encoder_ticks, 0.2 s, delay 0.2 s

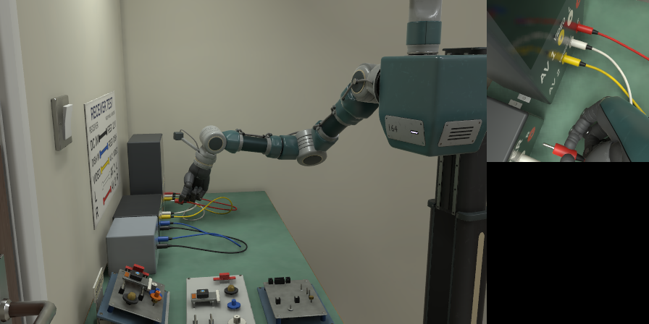R joints 8 51 3 92 39 -80 117, 530 -471 64, 55 37 -75, -16 -83 -53, 0, tips 17 37 106, 19 56 109, 6 45 63, -10 43 55, -22 42 51. Torso joints 726. Base. Camera 834 922 495, -34 -92 -21, -94 35 -1
2134,2624,2077,3090,2487,1138,3378,0,17,37,106,19,56,109,6,45,63,-10,43,55,-22,42,51,726,0,0,2048

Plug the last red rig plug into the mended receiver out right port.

2161,2614,2061,3063,2477,1142,3373,0,19,53,97,22,39,97,6,46,61,-10,43,55,-22,42,50,726,0,0,2048
